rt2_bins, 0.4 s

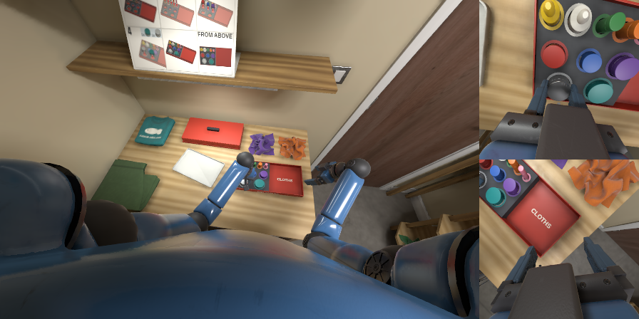R 480 -309 128, 25 35 -91, 82 -57 0, 94. L 436 31 46, 0 0 -100, 0 -100 0, 42. Base. Camera 97 9 856, 50 7 -86, 14 -99 0

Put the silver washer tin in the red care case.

0 128 128 128 128 128 128 0 129 128 121 128 128 128 156 128 128 128
